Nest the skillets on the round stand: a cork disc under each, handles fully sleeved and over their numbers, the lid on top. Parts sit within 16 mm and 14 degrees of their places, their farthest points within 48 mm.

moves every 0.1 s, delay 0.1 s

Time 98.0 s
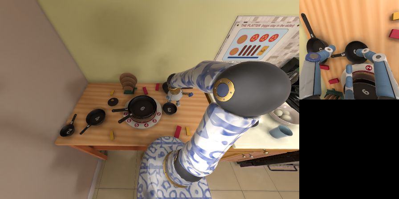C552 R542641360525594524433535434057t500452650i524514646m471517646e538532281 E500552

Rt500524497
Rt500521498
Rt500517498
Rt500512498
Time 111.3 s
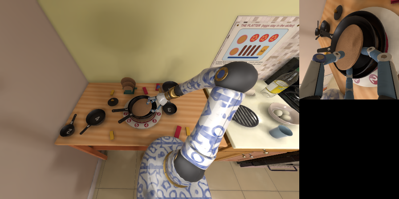C552 R496652358424565502565576498053t500477645i534521647m465521647e558547307 E500552

Ri499499500m502499500
Rt500499501
Rm501501500
hold
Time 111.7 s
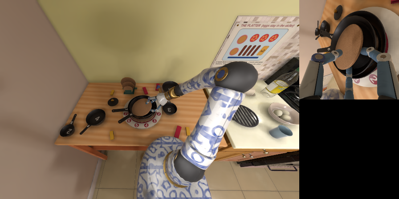C552 R496652358424565502565576499054t500472647i533521647m467519647e558547307 E500552

hold
R501499499500500497500
R502498499500500493500
R504497500500500489500
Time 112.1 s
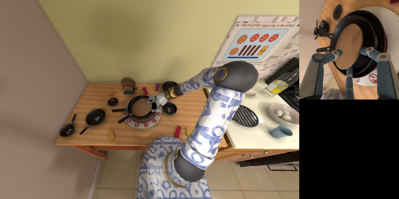C552 R496652357426567502567574499054t500472647i533520647m467520647e557547306 E500552

R505497500500500485500
R505496500500500483500
R506493500500500484500
R507484500500500490500t500501500m499500500
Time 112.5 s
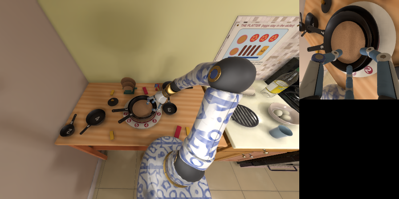C552 R499651357442582502582558499054t500472647i533520647m467520647e548541301 E500552

R507474500i501499500
R506474499
R504480500t500501499
R502489500
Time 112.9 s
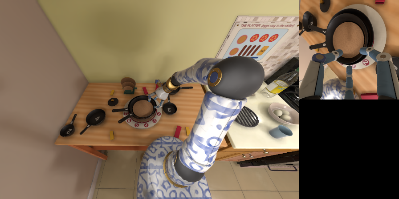C552 R502641357447585502585553499054t500473647i534519647m467520647e542537294 E500552

R501497500499500500500
R500500500
hold
Rt500499501i501501500m499500500
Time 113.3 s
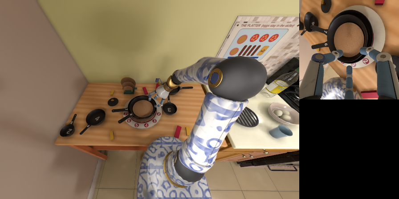C552 R502639357447585501585553498053t500474646i534519647m467520647e542536292 E500552

Rt500487503i510506501m490505501
Rt500460503i530518500m469517500
Rt500435491i547527491m454526492
Rt500438482i547527484m449529481
Rt500456478i535520481m465520481
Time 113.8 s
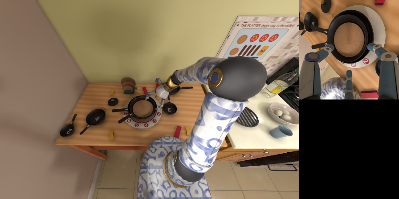C552 R502639357447585501585553498120t500435650i560535648m440535648e542536292 E500552

hold
Rm494504494
Rt500494494
hold
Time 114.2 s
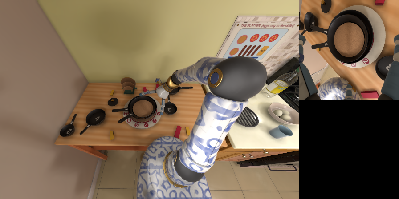C552 R502639357447585501585553498142t500392629i594555630m406554630e542536292 E500552

R501500501t500502501i498499501m502499501
R503501504502497499500t500503502i497498503m503498503
R506502509505493498500t500502501i499499501m501499501
R510504515507489496500t500503502i496497504m504497504
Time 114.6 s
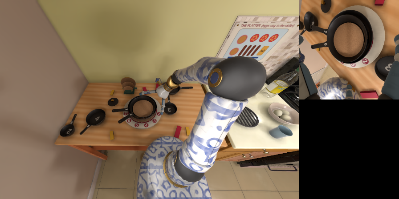C552 R502639358448585501585552500142t500393628i593554630m407554630e542536293 E500552

R513505519508486495500t500506504i490495507m509495507
R514506521509484494500t500499500i500500499m500500499
R514506521509484494500t500498499m497502497
R514506520508484494500
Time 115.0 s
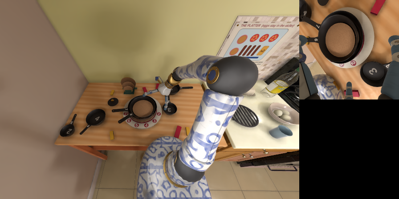C552 R508642366453588501586545524142t500397631i587550635m412551635e544539298 E500552

R514506520508484495500i503502498
R514505521508484495500
R514505521508484494500e508510514
R514506521508483494500e507511514
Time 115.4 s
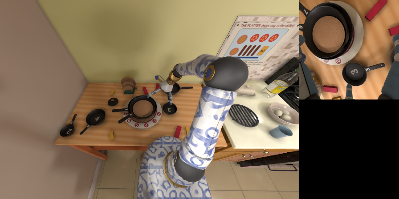C552 R514645375460592501580534549142t500394630i593554631m407554631e546543305 E500552

R515506521507483494500e505511514
R514505520506484494500
R514505520506484494500
R514506521506483494500
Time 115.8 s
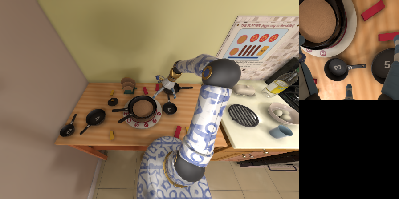C552 R521647384468595502567521572142t500394630i593554631m407554631e549548312 E500552

R514506521506483494500
R514506521506483494500
R514506520505482494500
R514506521504482494500
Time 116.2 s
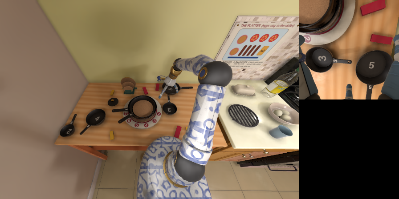C552 R527650393476597502547509588142t500394630i593554631m407554631e551554318 E500552

R514506521504483494500
R514506520504483494500
R514505520504483494500
R514506521503482494500
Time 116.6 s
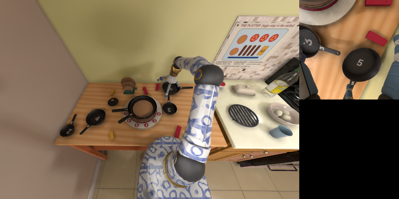C552 R533653402484599502521501598142t500394630i593554631m407554631e551561325 E500552

R514506521503482494500
R514506521503483494500
R514506520502483494500
R514506520502482494500
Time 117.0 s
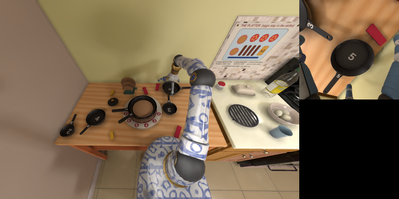C552 R540656411491600503494497600142t500394630i593554631m407554631e551570331 E500552

R514506520502483494500
R511505517501486495500
R508504513501489496500
R505502507501494497500
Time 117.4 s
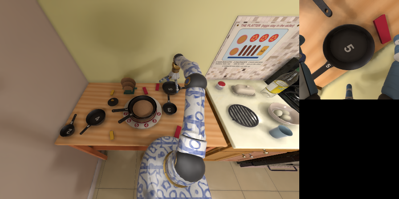C552 R546658420498600503469496595142t500394630i593554631m407554631e549581337 E500552

R502500502
R500499500500500500500
R500500500
hold
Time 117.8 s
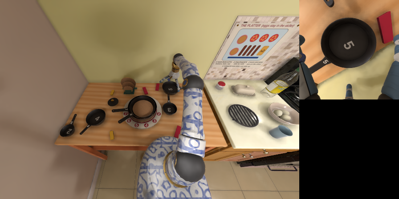C552 R547659422500600504463497593142t500394630i593554631m407554631e549584338 E500552

hold
R499505499499500500500t500504503i498499501m502499501
R498512498498500500500t500507506i496497503m504497503
R498518498498501500500t500506505i496497503m505497503
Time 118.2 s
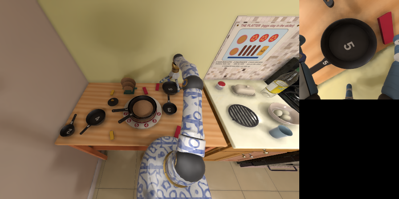C552 R547660421500600503463498593142t500396631i592553631m408553632e549585339 E500552

R498521498498501500500t500505504i495497503m505497503
R498518499t500505504i496498503m504498503
R499512500t500505504i496498503m504498504
R500505500t500505503i496498503m505497504
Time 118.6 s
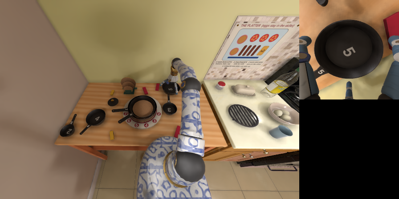C552 R546668421500600500464500593142t500403637i587550635m414550635e548589340 E500552

Rt500505504i495497504m506497505
R500500500t500505503i495497504m506497504
Rt500504503i495497504m505497504
Rt500499499i496498503m505497503
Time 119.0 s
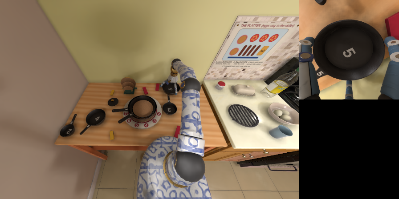C552 R546669421500600500464500593142t500408641i581547639m420546640e548590340 E500552

Ri498499501m504497503
Rt500506503i493496504m507496504
Rt500518507i477487509m523487508
Rt500529509i462478510m538478509
Rt500531508i459476509m542476508
Rt500530508
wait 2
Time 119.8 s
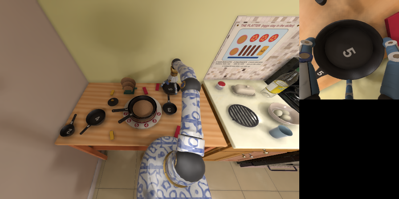C552 R546669421500600500464500593142t500410641i578545641m424544643e548589340 E500552

hold
R500499500
R500496500
R500491500
R500486499
R499480498500502500500
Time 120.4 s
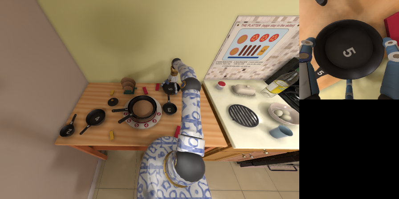C552 R546668420500600500464500593142t500410642i578545641m424544643e548589340 E500552

R497477497500504500500
R494470494500508500500
R491465491500512500500
R489461488500515499500
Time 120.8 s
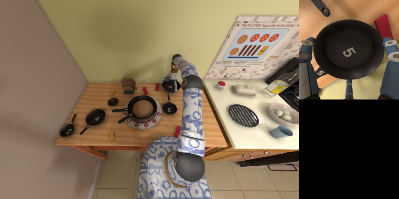C552 R544658419500600500473500596142t500410642i578545641m424544643e548584338 E500552

R487460486500517499500
R486461485500518500500
R483463483500519500500t500529508i459477509m540475508
R480469481499518500500
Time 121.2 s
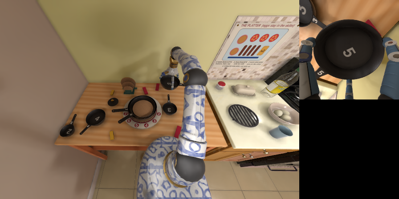C552 R538643413500600501499499600142t500410642i578545641m424544643e545571332 E500552

R478475479499518500500e493477484
R476481476499518500500
R474486474500518500500
R470490472500518500500
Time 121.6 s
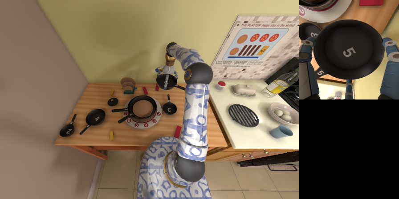C552 R528634404500600501527499596142t500410642i578545641m424544643e541559324 E500552

R469493471499518500500
R469495470499518500500
R468496469499517500500
R468497469499517500500
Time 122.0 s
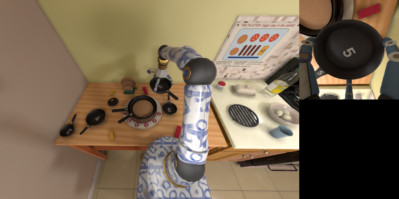C552 R515633391500600501553499585142t500410642i578545641m424544643e535549315 E500552

R468497470499518500500
R469496470499518500500
R469497470499518501500
R470500471499518501500
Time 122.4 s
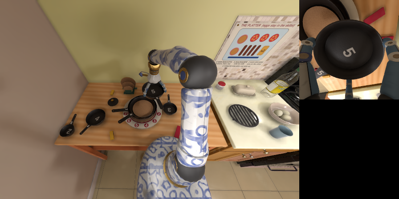C552 R501633378500600501574499567142t500410642i578545641m424544643e529543306 E500552

R471504472499518500500
R472510474499518500500
R475515476499518500500
R478518479499516501500
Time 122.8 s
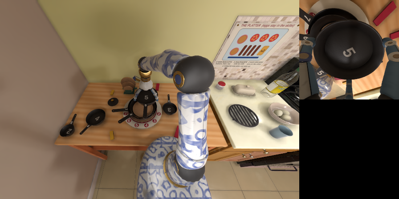C552 R488638367501600501590499544142t500410642i578545641m424544643e523540301 E500552

R482518482499514501500
R487513487499510500500
R493506493500506500500
R497501496
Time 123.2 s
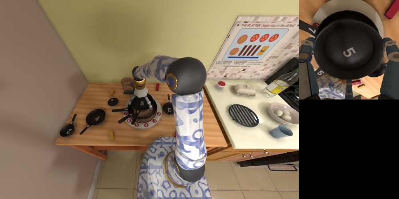C552 R481646360501600501597499526142t500410642i577545642m424544643e519541301 E500552

R500498498499501501500
R500497499t500528508m542475508
hold
hold
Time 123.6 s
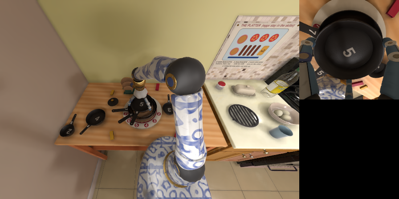C552 R481647360500600500597500524142t500410642i578545641m424544643e518541301 E500552

hold
R501496499500500500500
R501497499
R501501497
R501507496
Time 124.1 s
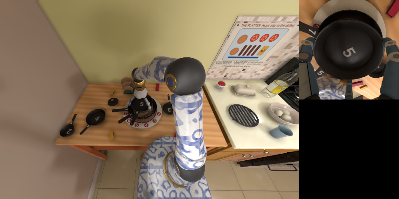C552 R481647359500600501597499524142t500410642i578545641m424544643e518541301 E500552

R501512495
R501513495
R501510496
R500505498
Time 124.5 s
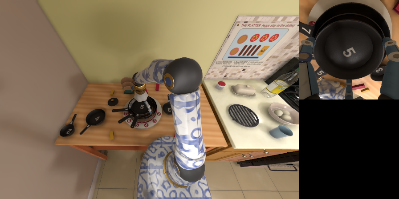C552 R481654358500600501597499524142t500410642i578545642m424544643e517542302 E500552

R500500499
hold
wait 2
R501499499t500521507i470482509m531481508
Rt500507503i490494505m510494505
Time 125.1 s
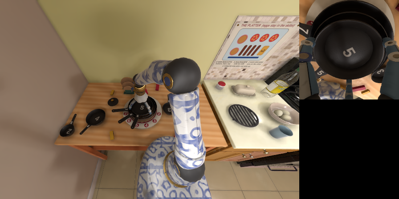C552 R481656357500600501597499524142t500410642i578545641m424544643e517543303 E500552

Rt500499500i501500500m499500500
Rt500499499i501501499m499501499
Rt500499499i501501498m498501498
R500499500t500499499i501501498m498501498
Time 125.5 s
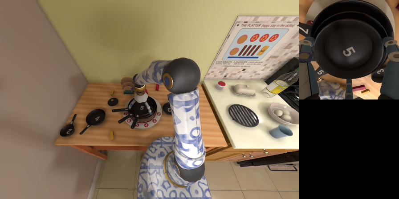C552 R481655357500600500597500524142t500407640i580545641m423544642e517543303 E500552

Rt500495496i504503496m496503496
Ri505503496m496502497
Rt500498498i503502498m497502498
R500499499t500501501i500500501m498501499
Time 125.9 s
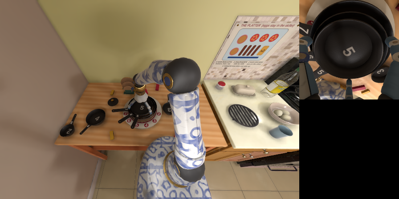C552 R481655358500600500597500524142t500403637i583548637m419546639e517543303 E500552

hold
R500498500
hold
hold
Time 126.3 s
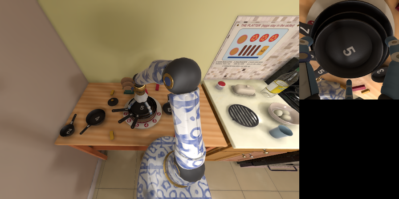C552 R481655358500600500597500524142t500404638i583548638m418547639e517542303 E500552

R500498500
hold
R500497500
R500492500
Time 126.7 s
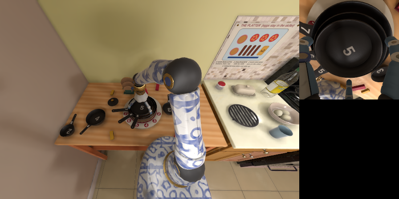C552 R481654358500600500597500524142t500404638i583548638m418547639e517542303 E500552

R501486499
R501483500
R500484500
R500490500
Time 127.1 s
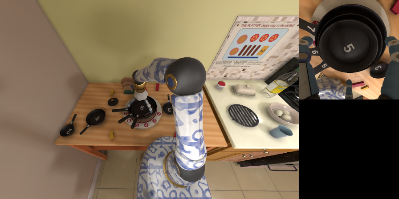C552 R481648358500600500597500524142t500404638i583548638m418547638e518541300 E500552

R500496500
hold
hold
hold
B500505500
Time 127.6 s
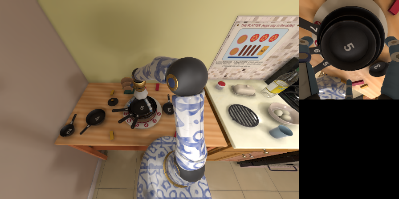C552 R481647357500600500597500524142t500404638i583548638m418547638e518540299 E500552

B500513500
B500523500
B500531500
B500538499
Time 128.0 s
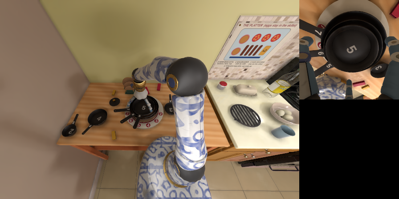C552 R481647357500600500597500524142t500404638i583548638m418547638e518540299 E500552

B500542499
B500545499
B500546500
B500545500
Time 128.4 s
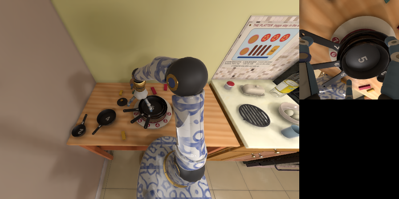C552 R481647357500600500597500524142t500404638i583548638m418547638e519540299 E500552

B500542500
B500537499
B500531499
B500523500
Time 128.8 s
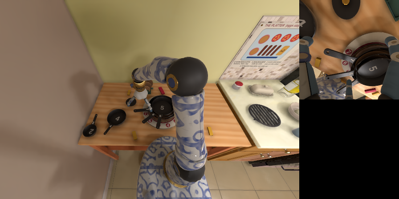C552 R481647357500600500597500524142t500404638i583548638m418547638e519540299 E500552

B500513500
hold
hold
hold
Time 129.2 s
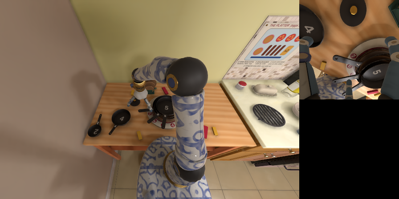C552 R481647357500600500597500524142t500404638i583548638m418547638e519540299 E500552

hold
Rt500498500i498499503m502499503
Rt500511507i486492508m515491508
Rt500509505i483490508m517490508
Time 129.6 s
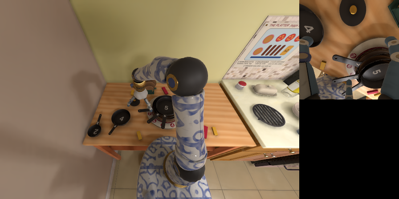C552 R481647357500600500597500524142t500404638i583548639m418547639e519540299 E500552

Rt500519510i483490508m517490508
Rt500525510i482490506m518490505
Rt500525509i482490504m518490504
Rt500526506i482490503m518490503
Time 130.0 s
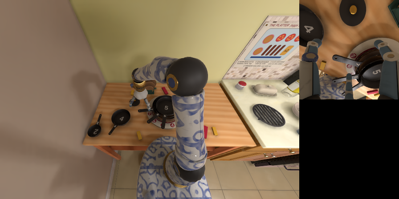C552 R481647357500600500597500524132t500423649i563537648m438536648e518540299 E500552

Rt500527503i482490501m518490501
Rt500527501i482490500m518490500
Rt500523499i485491499m515492499
Rt500517497i488493498m511494498
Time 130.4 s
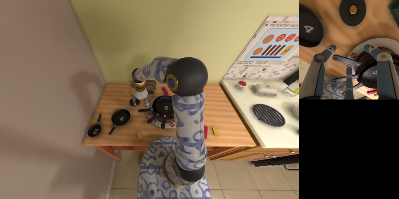C552 R481647357500600500597500524075t500458655i541524651m460523651e518540299 E500552

Rt500513496i492495497m507495497
R501499501t500511495i494496497m505496497
R502496506501496501500t500510495i496497498m504498498
R504492511502492501500t500507496m502499499
